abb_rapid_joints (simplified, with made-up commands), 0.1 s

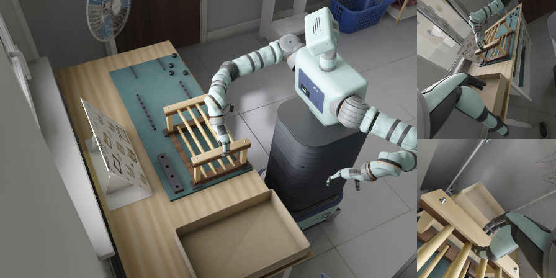R joints 88 25 -48 69 110 -83 -7, 580 71 186, 8 5 -100, 9 99 5, 30, tips 12 19 104, 18 61 106, 3 62 107. L joints 123 144 -95 118 154 -95 -10, 299 463 281, 0 0 -100, -76 64 0, 81, tips 13 10 103, 18 -89 104, 3 -90 105. Torso joints 188. Base. Camera 1096 982 1489, -29 -58 -76, -90 43 1
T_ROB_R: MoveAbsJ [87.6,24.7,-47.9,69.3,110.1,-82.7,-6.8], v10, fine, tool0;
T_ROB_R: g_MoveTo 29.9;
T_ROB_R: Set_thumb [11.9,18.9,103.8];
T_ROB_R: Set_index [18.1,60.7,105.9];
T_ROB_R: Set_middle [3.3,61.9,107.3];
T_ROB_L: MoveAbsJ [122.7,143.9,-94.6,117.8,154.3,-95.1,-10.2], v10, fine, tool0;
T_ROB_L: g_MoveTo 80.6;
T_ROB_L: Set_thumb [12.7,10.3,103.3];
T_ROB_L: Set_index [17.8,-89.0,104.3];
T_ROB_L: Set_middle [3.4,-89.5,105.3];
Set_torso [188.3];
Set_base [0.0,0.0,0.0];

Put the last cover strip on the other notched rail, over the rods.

T_ROB_R: MoveAbsJ [87.7,24.5,-47.9,68.8,110.1,-82.7,-7.1], v20, fine, tool0;
T_ROB_R: g_MoveTo 15.1;
T_ROB_R: Set_thumb [11.6,29.2,101.4];
T_ROB_R: Set_index [18.6,56.2,105.2];
T_ROB_R: Set_middle [3.4,56.2,105.9];
T_ROB_L: MoveAbsJ [122.7,143.8,-94.7,117.7,154.3,-95.0,-10.2], v10, fine, tool0;
Set_base [-0.2,0.2,0.0];
